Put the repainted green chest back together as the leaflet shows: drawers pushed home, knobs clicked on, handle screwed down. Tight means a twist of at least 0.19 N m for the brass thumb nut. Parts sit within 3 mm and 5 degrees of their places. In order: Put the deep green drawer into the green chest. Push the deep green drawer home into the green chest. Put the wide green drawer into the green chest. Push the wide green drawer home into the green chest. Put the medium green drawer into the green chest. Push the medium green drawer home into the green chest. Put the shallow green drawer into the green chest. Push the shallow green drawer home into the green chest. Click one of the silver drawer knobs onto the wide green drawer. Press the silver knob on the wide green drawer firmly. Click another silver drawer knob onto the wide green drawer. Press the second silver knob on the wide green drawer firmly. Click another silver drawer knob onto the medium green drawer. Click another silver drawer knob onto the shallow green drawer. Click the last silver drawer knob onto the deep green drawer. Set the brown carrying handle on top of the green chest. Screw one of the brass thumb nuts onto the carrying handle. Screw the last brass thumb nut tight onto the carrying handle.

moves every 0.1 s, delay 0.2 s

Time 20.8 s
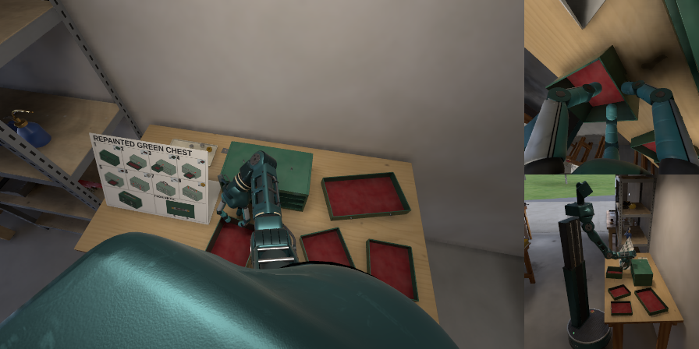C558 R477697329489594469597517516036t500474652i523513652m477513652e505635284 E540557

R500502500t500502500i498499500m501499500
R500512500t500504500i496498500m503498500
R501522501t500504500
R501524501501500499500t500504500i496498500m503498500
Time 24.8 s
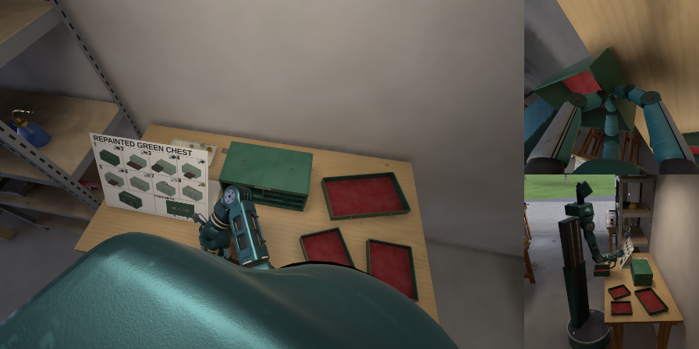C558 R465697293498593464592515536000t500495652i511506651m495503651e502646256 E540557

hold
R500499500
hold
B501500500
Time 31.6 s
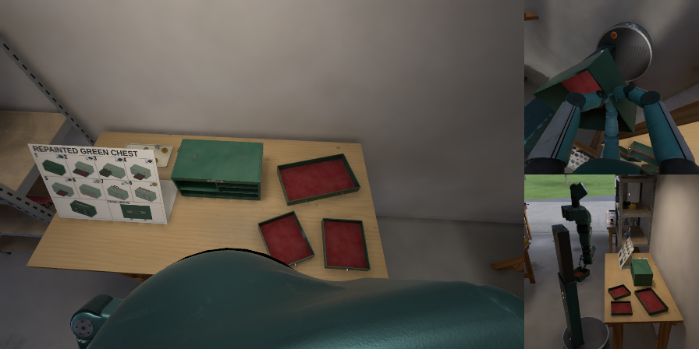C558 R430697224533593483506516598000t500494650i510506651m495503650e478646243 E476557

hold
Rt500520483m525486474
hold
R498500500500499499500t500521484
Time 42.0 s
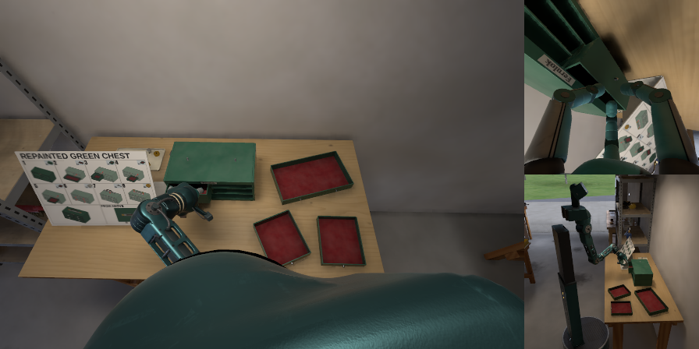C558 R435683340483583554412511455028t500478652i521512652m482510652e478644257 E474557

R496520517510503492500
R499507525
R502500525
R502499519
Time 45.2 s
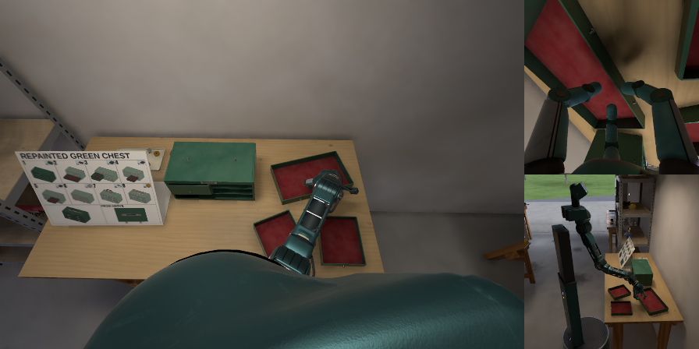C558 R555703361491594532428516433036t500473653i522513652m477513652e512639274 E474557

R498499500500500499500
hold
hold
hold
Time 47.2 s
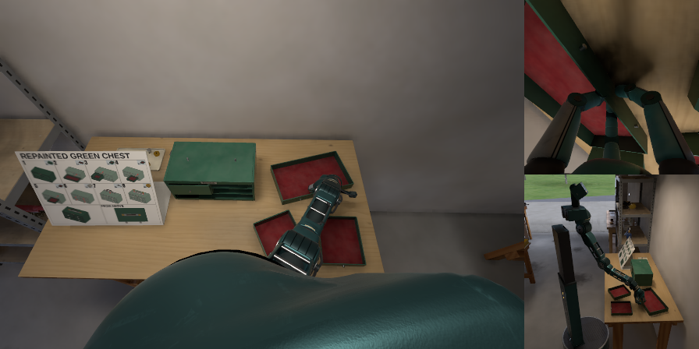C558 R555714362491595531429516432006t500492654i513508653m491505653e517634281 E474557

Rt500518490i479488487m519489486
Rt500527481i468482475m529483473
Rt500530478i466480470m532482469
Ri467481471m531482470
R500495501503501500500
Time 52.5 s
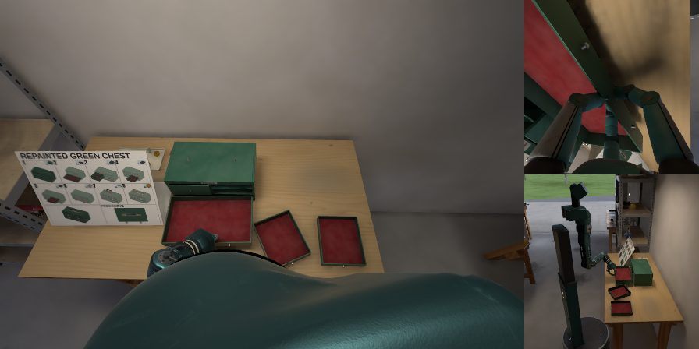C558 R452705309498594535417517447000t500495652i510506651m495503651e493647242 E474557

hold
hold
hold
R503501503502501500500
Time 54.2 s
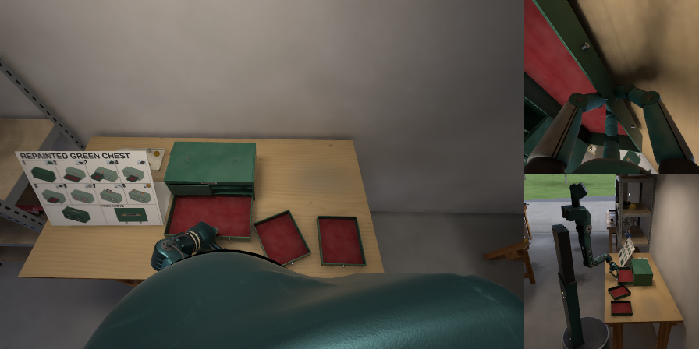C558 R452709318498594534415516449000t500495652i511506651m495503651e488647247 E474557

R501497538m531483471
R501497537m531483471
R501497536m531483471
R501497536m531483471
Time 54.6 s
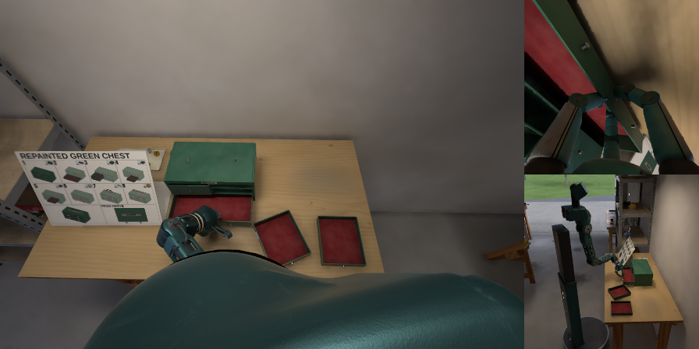C558 R452709331497594534415516449000t500495652i511506651m495503651e483646253 E474557

R501497534m531483471
R501497521m531483471
Rm531483471
R501498499m531483471
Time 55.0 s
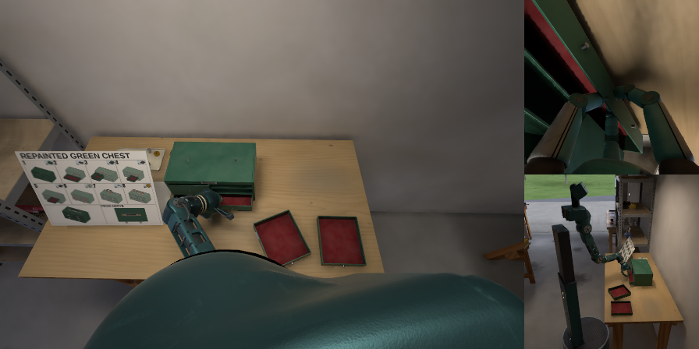C558 R452709347497594534415516449000t500495652i510506651m495503651e476642266 E474557

Rm531483471
R500499499500500500500t500522485i473485480m525486479
R500498499t500508496i490494495m509495495
R500497500t500499500i501500500m499500500
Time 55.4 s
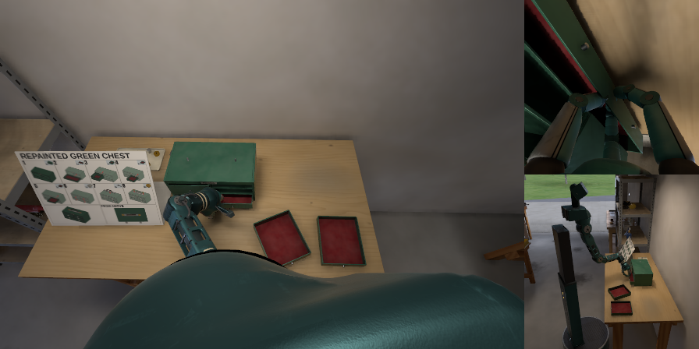C558 R452709347497594533415516449000t500494652i511506651m495503651e476642267 E474557

Rt500499500
R500497499t500499499i501500499m499501499
R500487499t500499499i501500499m499501499
R501478498501500500500t500493499i504502499m496502499
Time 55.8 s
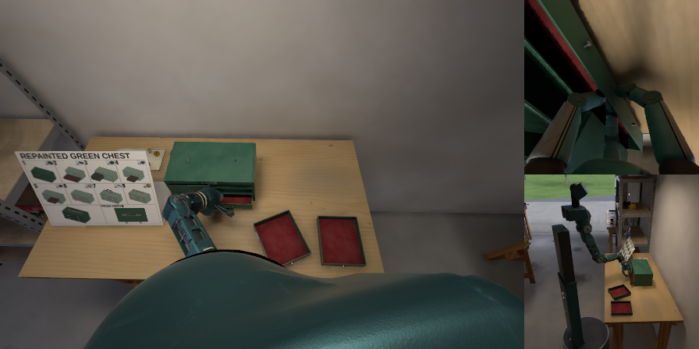C558 R452708347497594533415516449005t500492653i513508652m493504652e476642266 E474557

R505478492506501500500t500487500i511506500m489506500
R510487484511502499500t500487501i511506501m486508501
R516500477518504499500t500492500i506504501m491505501
R520512476523505499500i501500501m496502501
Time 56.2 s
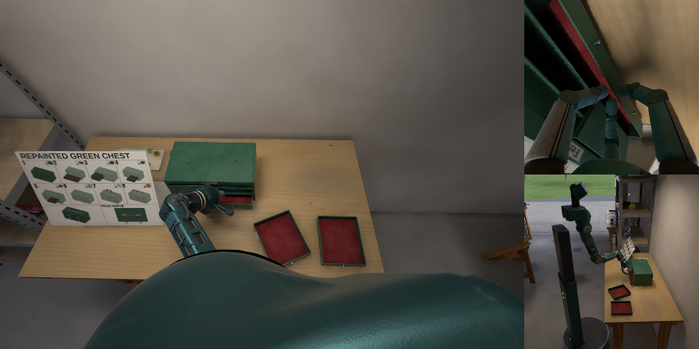C558 R454700344498591541415520452026t500480653i521512652m484510651e480644259 E474557

R521520483523504500500t500499500i498499501
R518522495520502500500i497498500
R511515510511501500500
R504506522504500500500
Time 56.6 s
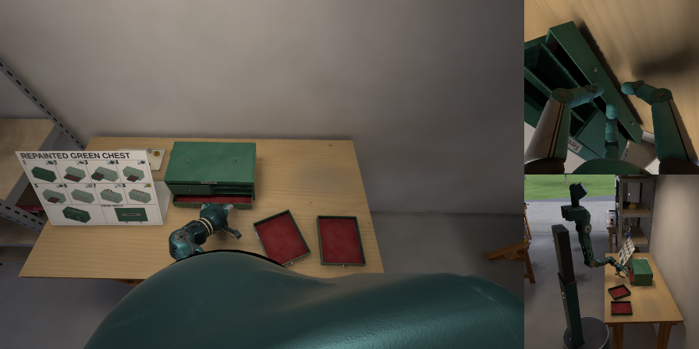C558 R462706339502574567413534465031t500477653i522512653m480512652e488647249 E474557

R500501527
R500500526
R500499520t500498500
R501499513
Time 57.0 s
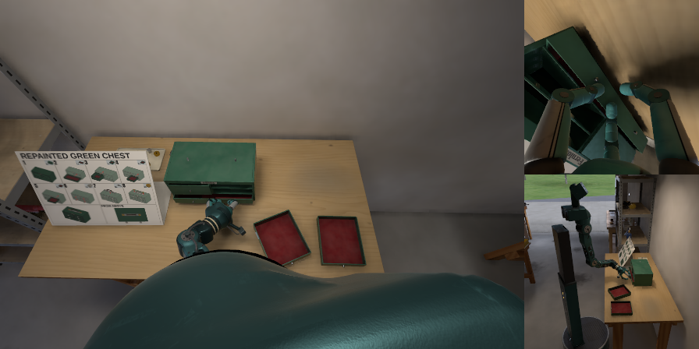C558 R464708347502571570413535466029t500478652i520512653m480511652e485646252 E474557

R501500506t500497501
R500500503
Rt500495502
hold
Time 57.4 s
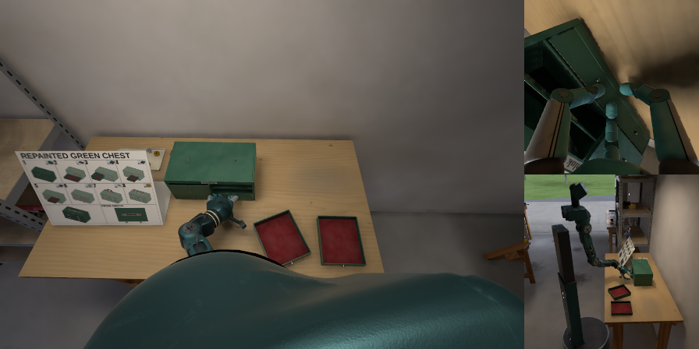C558 R464708351502572570413535466028t500479651i520512653m481511652e483646257 E474557

R498499501m498501501
R491496494t500494502
R481492486t500494502
R467486485t500499501
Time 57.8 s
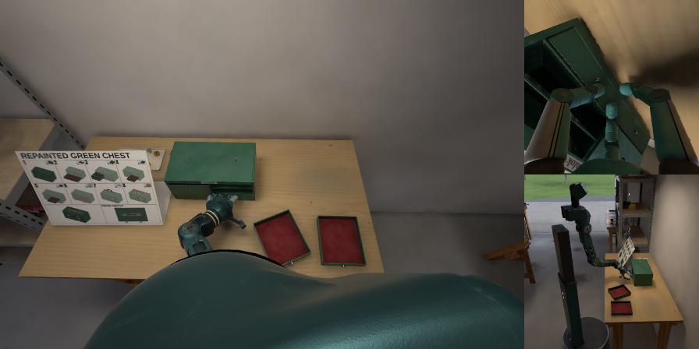C558 R462707350502571570413535466031t500476653i520512653m480512653e483646256 E474557

R454479490t500502500m501500500
R446475496t500503499
R447476500
R460481508
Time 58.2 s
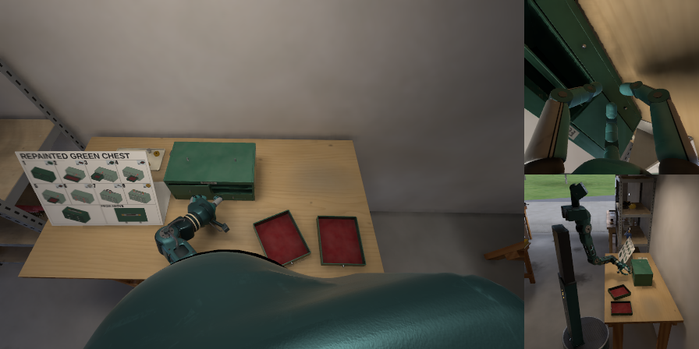C558 R448700346502571570413535467032t500475653i520512653m479512653e479645256 E474557

R476488515
R490494516
R497498513
R500499508
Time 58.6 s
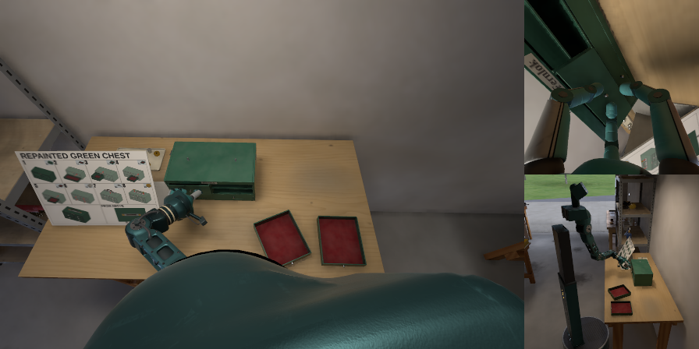C558 R433693349502571570413535466030t500477652i520512653m480512653e467640263 E474557

hold
R500500503
R501500503m498501500
Rt500497502
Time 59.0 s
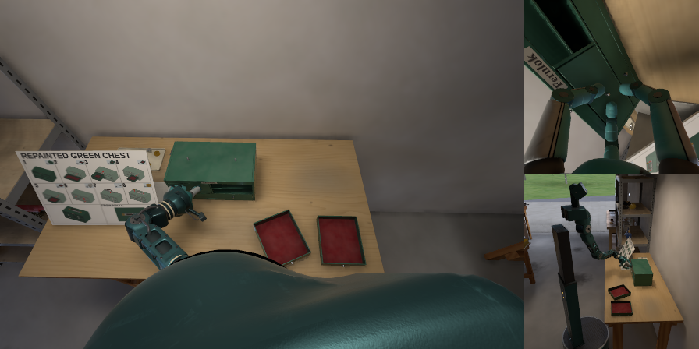C558 R433693352502572570413535466028t500479651i520512653m481511652e465639266 E474557

Rt500496502
R501500501500501501500t500492502i502501500m495503501
R505501492501505504500t500490502m495503501
R511502483501509508500t500490502i502501500m495503501
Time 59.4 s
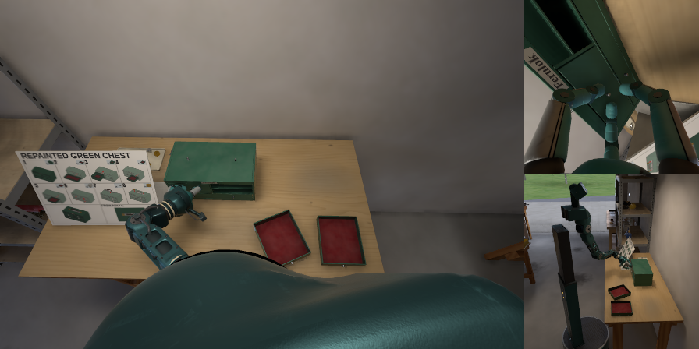C558 R433693352502572570412535467029t500479652i520512652m480512652e465639266 E474557

R519503479501515513500t500497500m498501500
R525502482502521517500t500502499m501500500
R529502484502524518500t500504499
R529502485502524519500
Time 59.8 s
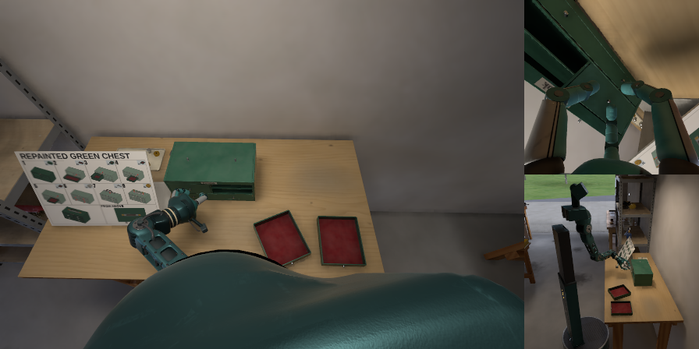C558 R439694345503571571404522483039t500470653i522513653m476514653e469641261 E474557

R529503486502524519500
R529503487502524519500
R530503486502524519500
R529502486502524519500
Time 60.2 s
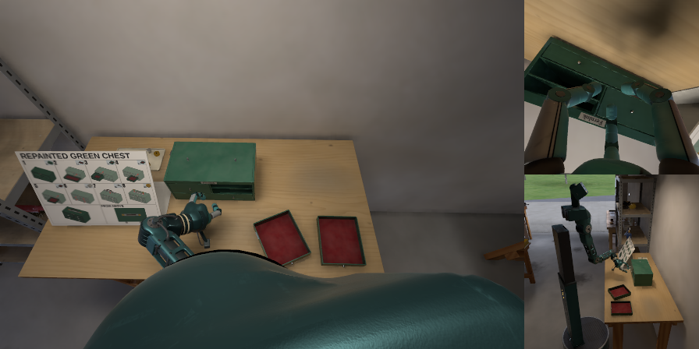C558 R451695339509570571402494518036t500474652i522513653m477513653e476644257 E474557

R529502486502524519500
R529502486502524518500
R529502486502524518500
R528501486502524519500
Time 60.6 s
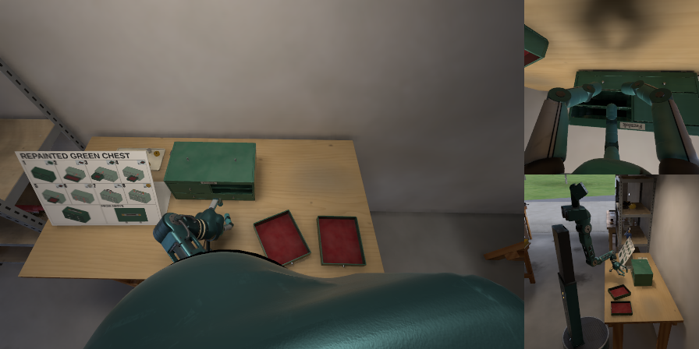C558 R464696333513571569419467549036t500474652i522513653m477513653e484646253 E474557

R527501486501524519500
R527501486501524518500
R527501486501525517500
R527501486501525517500
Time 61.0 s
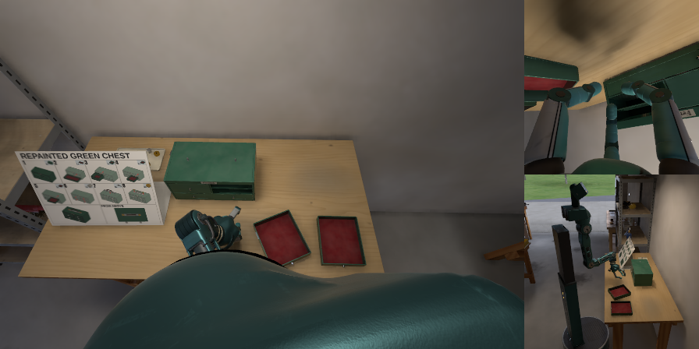C558 R476696327517574565453448571036t500474652i522513653m477513653e491647246 E474557

R527500486500525518500
R527500486500525518500
R526500486499525517500
R526501486499525516500
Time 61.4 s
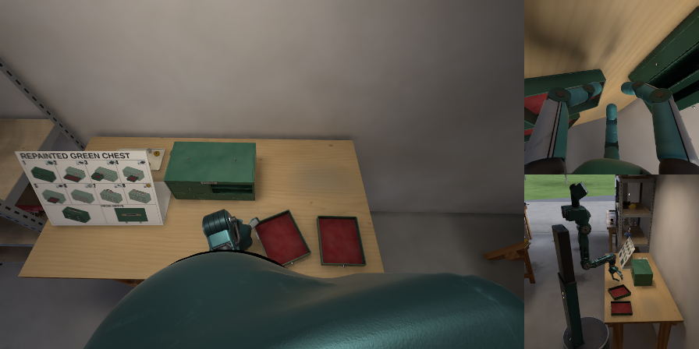C558 R487697320520578559497441581036t500474652i522513653m477513653e495647239 E474557

R526501486499525516500
R526501486500525516500
R526502485500526516500
R526503485500526516500
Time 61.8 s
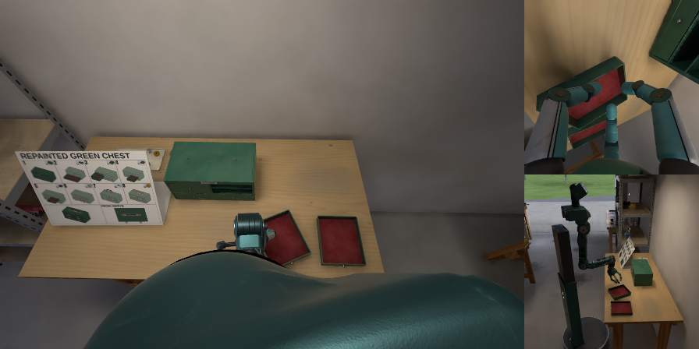C558 R498697314520584550540446574036t500474652i522513653m477513653e494647234 E474557

R525503486500526516500
R525503486500526516500
R525504486501526516500
R525506486501526516500
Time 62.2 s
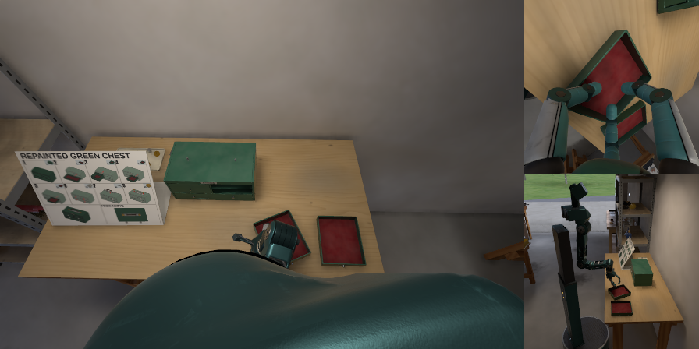C558 R510699307516589542580463548036t500474652i522513653m477513653e490647231 E474557

R525507486501526515500
R526507486502526515500
R525508485502526516500
R523508486501524515500
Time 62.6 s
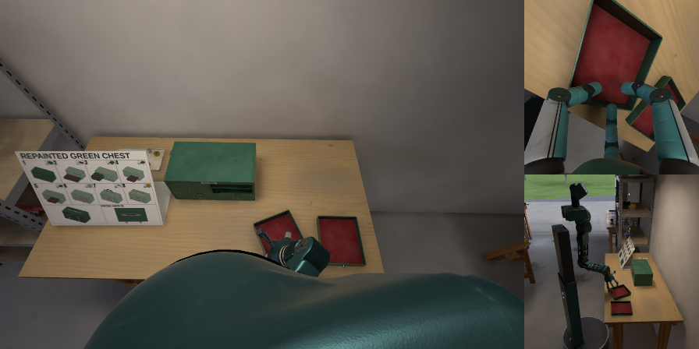C558 R521701301510592539598484513036t500474652i522513653m477513653e487647234 E474557

R514506491501515509500
R506502497
hold
hold
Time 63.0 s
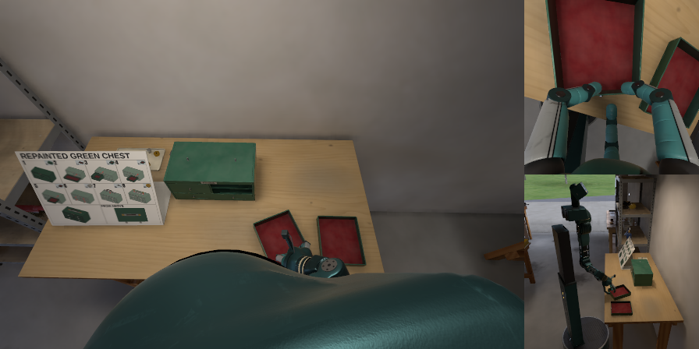C558 R527704297505592539600499490036t500474652i522513653m477513653e487647236 E474557

hold
R499513501499501500500t500505500i496497500m504497500
R499524501
R499526501499500499500t500505500i495497500m505497500
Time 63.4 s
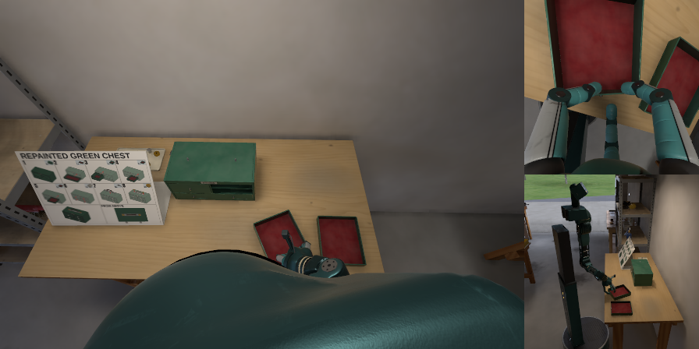C558 R527704297506592539599498490036t500474652i522513653m477513653e487647237 E474557

R499521501t500505500i495497500m505497500
R499512500t500505500i495497500m505497500
Rt500505500i495497500m505497500
Rt500505500i495497500m504498500
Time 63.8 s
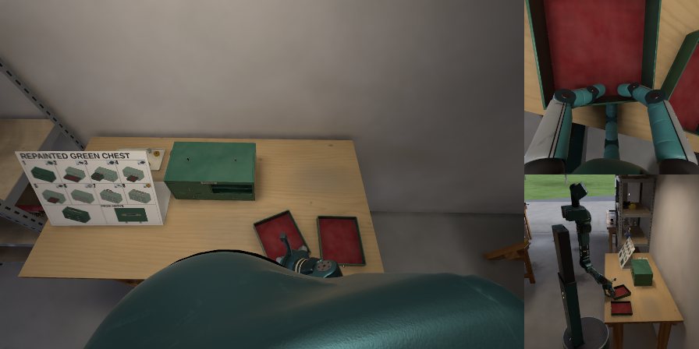C558 R527714298506593537599497490019t500482653i516509653m485509652e488647237 E474557

Rt500505500i495497500m504498500
Rt500505500i495497500m504498500
Rt500505500i495497500m501500500
Rt500505500i495497500
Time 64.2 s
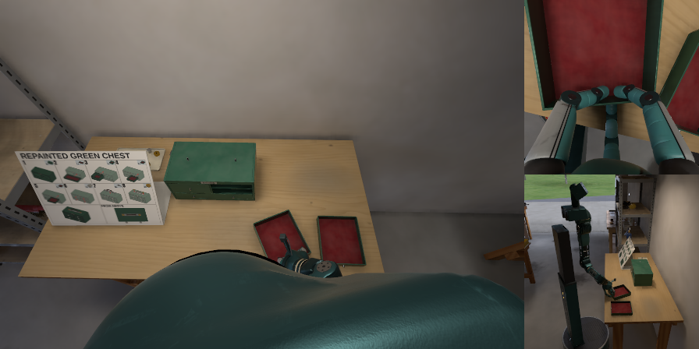C558 R527714297506593537599497490009t500488653i510506653m488507653e488647237 E474557

Rt500506499i495497499
Rt500504499i498499499m502499499
Rt500511493i486492490m515491491
Rt500521486i473485478m528484480
Rt500524483i470483473m531482475
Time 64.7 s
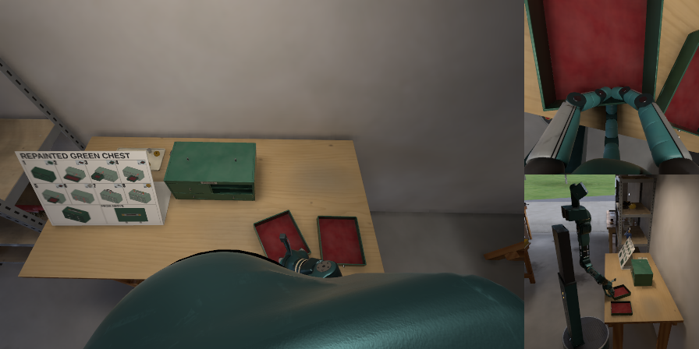C558 R527714297507593537599497490004t500491653i507504653m488507653e488647237 E474557

R500498500t500526481i467481468m534480470
R500487500502500501500t500521486i472484476m528484478
R501478500504500502500t500519488i474485479m526485481
R501482500t500522486i471483475m529483477
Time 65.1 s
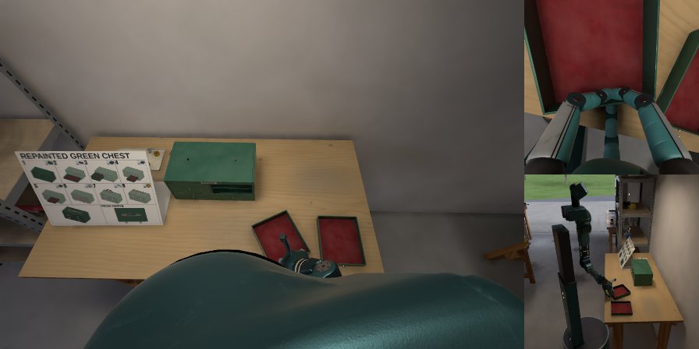C558 R527714297507593537599497490000t500494651i505503652m490506652e488647237 E474557

R500492499t500524483i468482470m532482473
Rt500525482i467481468m533481471
hold
hold
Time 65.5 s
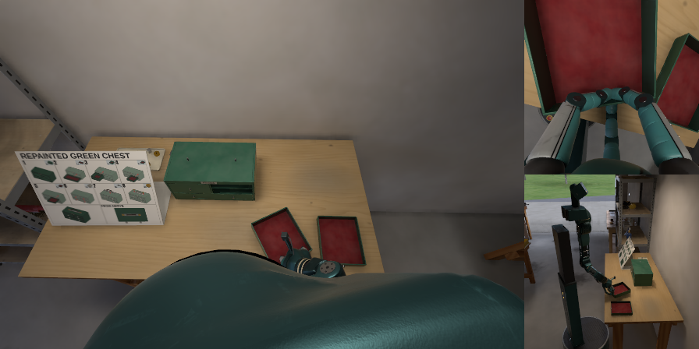C558 R527708297505592539599499489000t500494651i505503652m490506652e487647236 E474557

hold
R491497507
R481495514500500500500
R476494517
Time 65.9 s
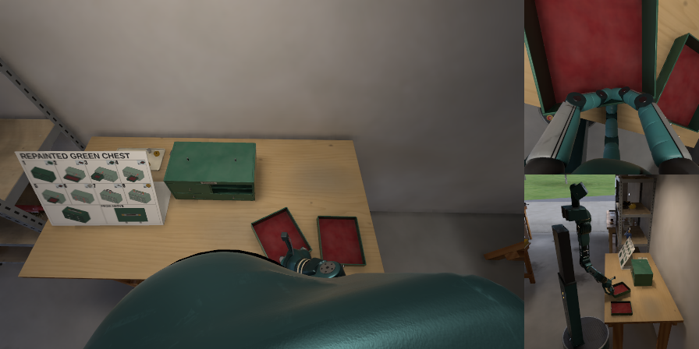C558 R527708297506592539599499489000t500494651i505503652m490506652e487647236 E474557

R477495515500500501500
R486497509
R495498503
hold
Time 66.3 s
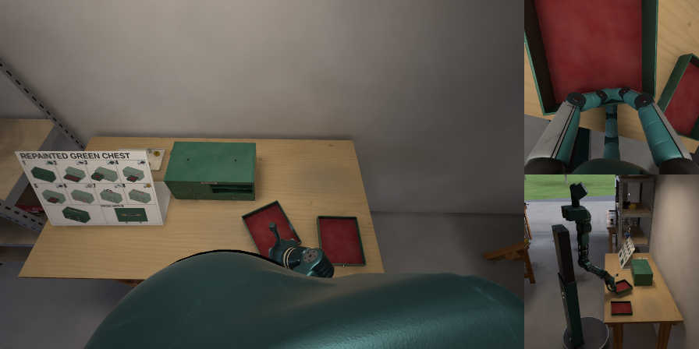C558 R518706304506592538599498489000t500494651i505503652m490506652e486647233 E474557

hold
hold
hold
B496500500
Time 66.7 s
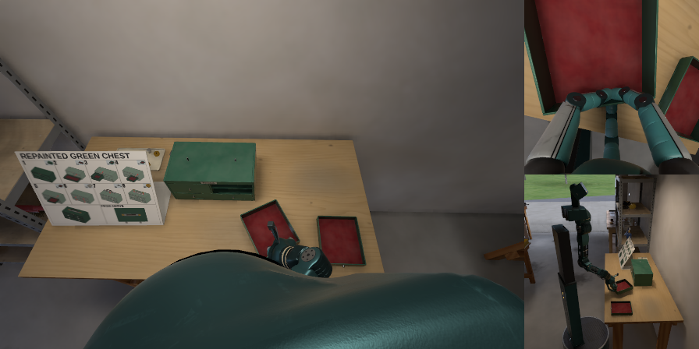C558 R517706304505592538599499489000t500494651i505503652m490506652e486647233 E474557

B484500500
B468500500
B455500499
B448500499
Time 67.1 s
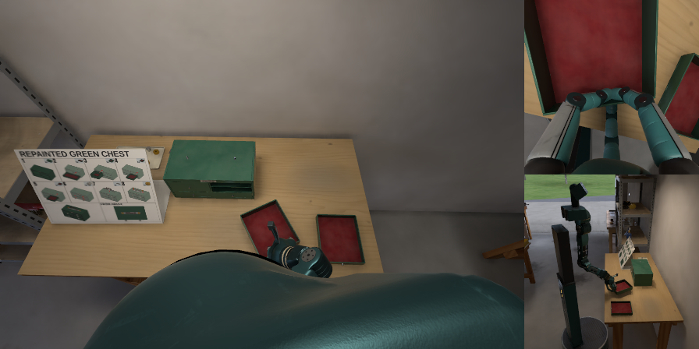C558 R518707303506593537599498489000t500494651i505503652m490506652e487646230 E474557

B448500500
B455500500
B468500500
B485500500
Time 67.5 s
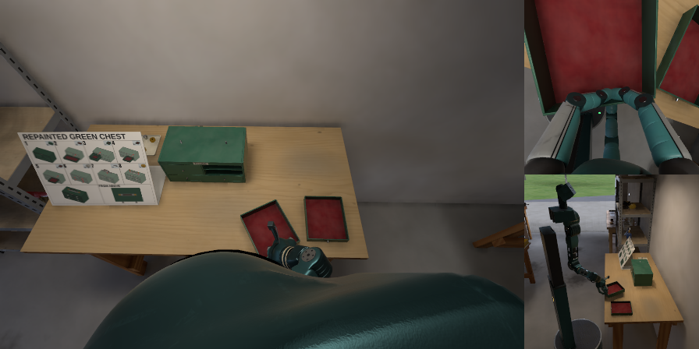C557 R517706305505592539599499489000t500494651i505503652m490506652e484647237 E474557

hold
hold
hold
hold
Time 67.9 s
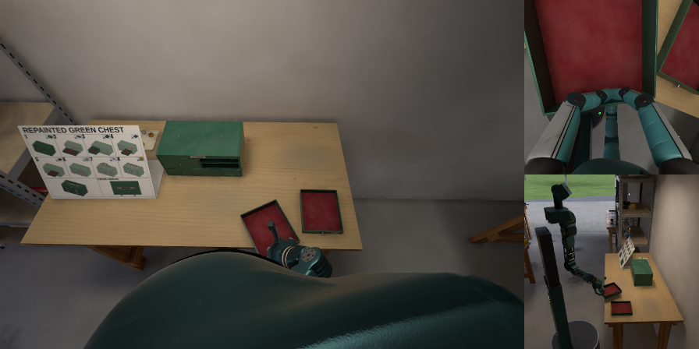C558 R517706304505592538599499489000t500494651i505503652m490506652e486647233 E474557

hold
hold
hold
hold
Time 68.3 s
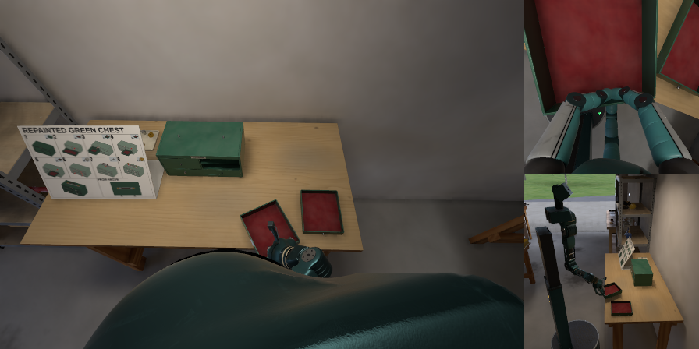C558 R517706305505592538599499489000t500494651i505503652m490506652e486647234 E474557

hold
hold
R494498502501502501500
R486497507501503501500
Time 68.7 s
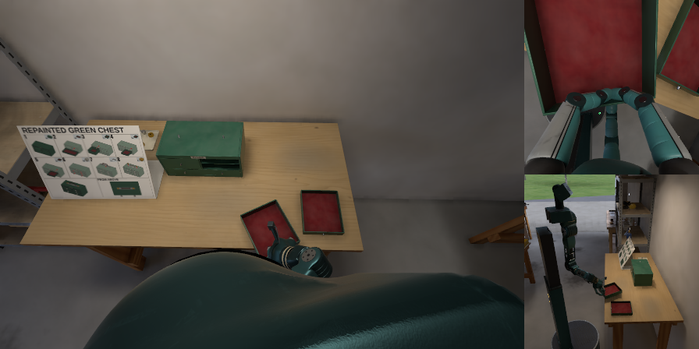C558 R517706304505592538599498489000t500494651i505503652m490506652e486647232 E474557

R476496514501505500500
R468495519501507500500
R461494523501509501500
R457493525501510501500
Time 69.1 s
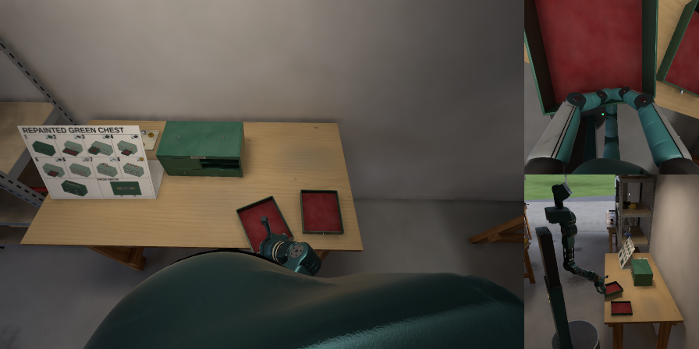C558 R510705309508592538599498484000t500494651i505503652m490506652e486646230 E474557

R454493526501511501500
R454492526502511501500
R454492527502511501500
R453493527502511501500
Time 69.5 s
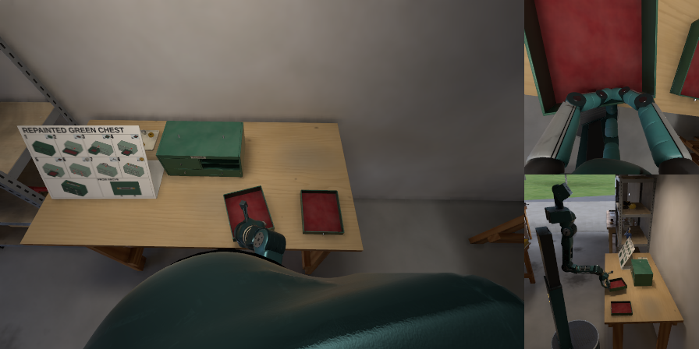C558 R492703319514593535595497469000t500494651i505503652m490506652e491646227 E474557

R453493527502511501500t500524483i467481467
R454493526502510502500m533482471
R459493522502509502500m534482471
R467494517501508501500m534482472
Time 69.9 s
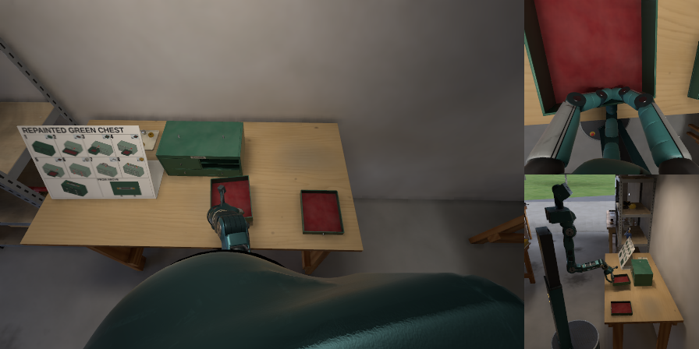C558 R473701330520592533589498454000t500494651i505503652m490506652e495647237 E474557

R477495512501506501500m534482472
R485496508502503501500m534482471
R493498503m533482471
R498498500501500500500m534482471
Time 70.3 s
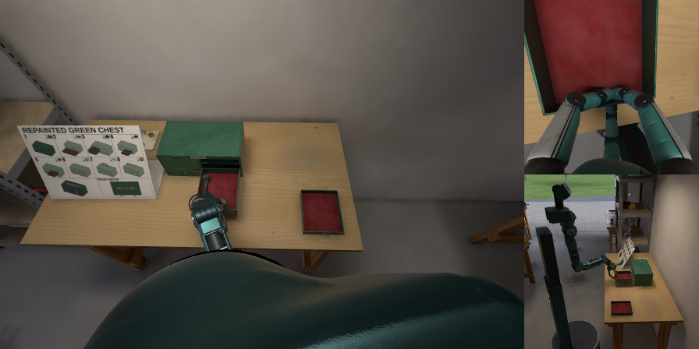C558 R461699337522592531583499445000t500494651i505503652m490506652e491647248 E474557

Rm534482471
Rm534482471
R500499501m534482471
R501498506m534482471
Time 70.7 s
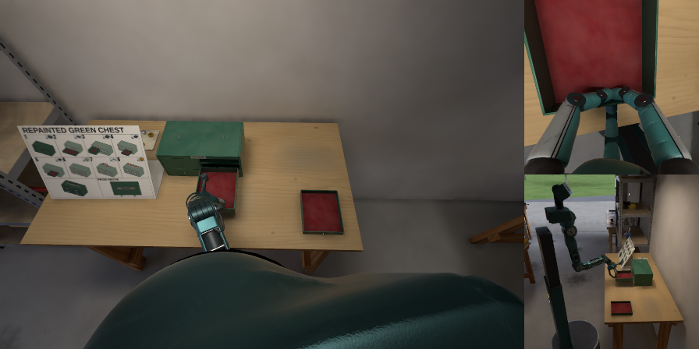C558 R459699337522592531583499445000t500494651i505503652m490506651e490647250 E474557

R501497511501501499500m534482471
R501498513m534482471
R501499511m534482471
R501499507m534482471
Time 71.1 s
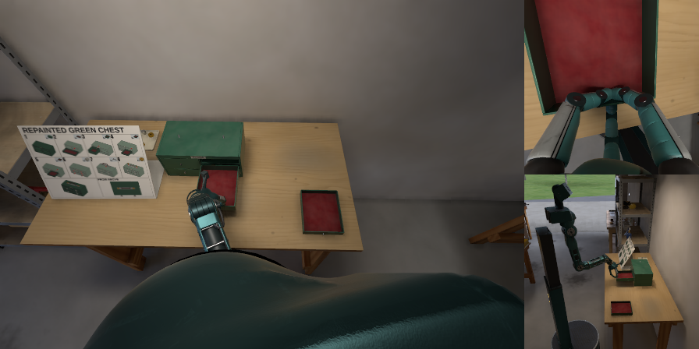C558 R460698340523592531583498444000t500494651i505503652m490506651e489647252 E474557

Rm534482471
Rm534482471
R500498499m534482471
Rm534482471
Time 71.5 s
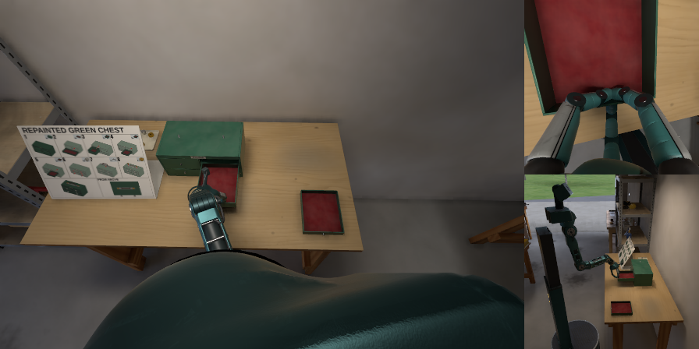C558 R460699343523592531583498444000t500494651i505503652m490506652e488646254 E474557

Rm534482471
R500499508m534482471
R500499523m534482471
R501498534m534482471
R501498538i466481467m534482471
